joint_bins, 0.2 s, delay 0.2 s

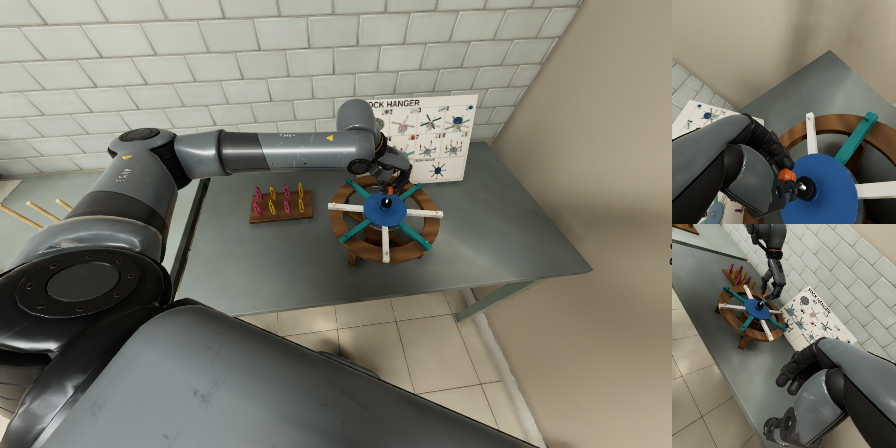R joints 56 130 -56 116 149 -60 -56, 421 -420 1151, 1 0 -100, 62 79 0, 38, tips 17 20 124, 26 74 124, 6 74 124, -13 40 67. L joints 60 58 -63 115 65 -54 23, 568 39 1008, 0 0 -100, -65 76 0, 10, tips 17 -35 122, 25 -63 124, 6 -62 124, -14 -42 56. Torso joints 700. Base. Camera 119 24 1445, 55 20 -81, 35 -94 0

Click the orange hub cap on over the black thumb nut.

128 128 128 128 128 128 128 101 128 128 128 128 128 128 128 128 128 128 128 128 128 128 128 128 128 128 128 0 128 128 128 128 128 128 128 128 128 128 128 128 128 128 128 128
